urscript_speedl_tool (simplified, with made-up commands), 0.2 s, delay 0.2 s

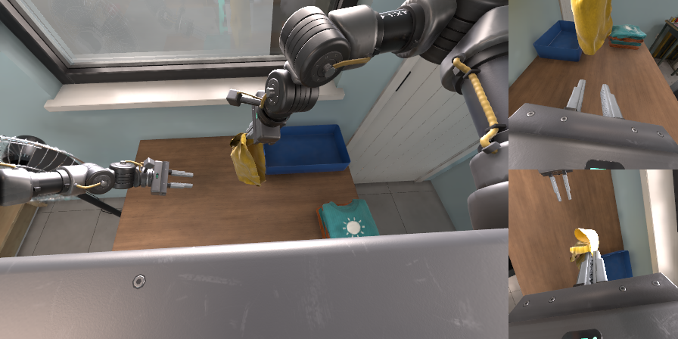R -9 439 350, -35 90 27, -6 -31 95, 3. L -237 674 323, 90 41 11, 6 14 -99, 29. Base. Camera 854, 0 88 48, 100 0 0

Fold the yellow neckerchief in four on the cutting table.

right: speedl(in_tool([-0.005, -0.062, 0.017, 0.08, 0.00, 0.35]), a=5)
right: rq_move(255)
left: speedl(in_tool([0.000, 0.000, 0.000, 0.00, 0.00, 0.00]), a=5)
left: rq_move(187)
set_base([0.000, 0.000, 0.00])
